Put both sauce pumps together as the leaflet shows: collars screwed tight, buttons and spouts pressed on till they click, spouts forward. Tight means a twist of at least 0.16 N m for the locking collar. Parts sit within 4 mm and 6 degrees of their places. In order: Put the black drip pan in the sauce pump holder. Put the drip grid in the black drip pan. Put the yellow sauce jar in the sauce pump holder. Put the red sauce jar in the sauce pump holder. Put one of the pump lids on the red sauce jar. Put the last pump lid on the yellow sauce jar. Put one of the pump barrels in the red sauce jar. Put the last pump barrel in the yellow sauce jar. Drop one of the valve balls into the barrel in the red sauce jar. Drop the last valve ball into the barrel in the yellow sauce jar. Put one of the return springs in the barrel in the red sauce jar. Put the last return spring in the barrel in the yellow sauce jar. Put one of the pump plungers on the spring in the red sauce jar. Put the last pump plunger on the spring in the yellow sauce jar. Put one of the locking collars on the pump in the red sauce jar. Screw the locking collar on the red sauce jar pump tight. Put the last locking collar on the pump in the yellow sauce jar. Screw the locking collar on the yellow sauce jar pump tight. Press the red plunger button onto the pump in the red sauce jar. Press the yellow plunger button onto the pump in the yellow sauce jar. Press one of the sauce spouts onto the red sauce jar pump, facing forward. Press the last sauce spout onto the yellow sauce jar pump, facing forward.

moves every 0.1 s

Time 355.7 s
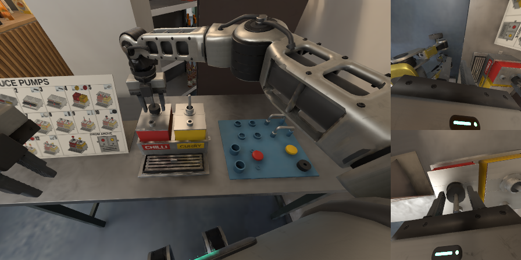C549 R467586349500600500599500512052e532524318 L440560271500600500509500600022e380511230 E483549

R500500500500445500500
R500500500500445500500
R500500500500445500500
R500500500500445500500
R500500500500446500500
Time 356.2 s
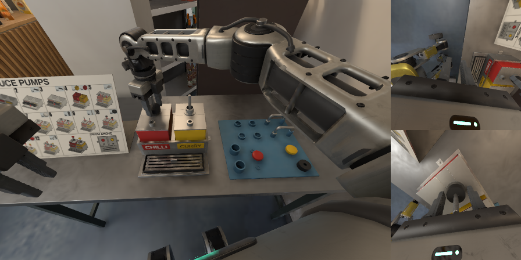C549 R467586349500600500539500592052e532525318 L440560271500600500509500600022e380511230 E483549

R500500500500446500500
R500500500500445500500
R500500500499445500500
R500500500499445500500
R500500500500445500500
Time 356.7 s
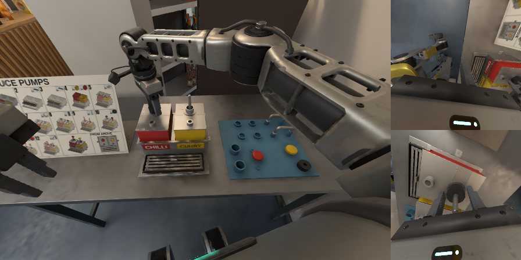C549 R467586349500600500432500573052e532526318 L440560271500600500509500600022e380511230 E483549

R500500500500446500500
R500500500500446500500
R500501500500445500500
R500500500500449500500
R500500500500469500500
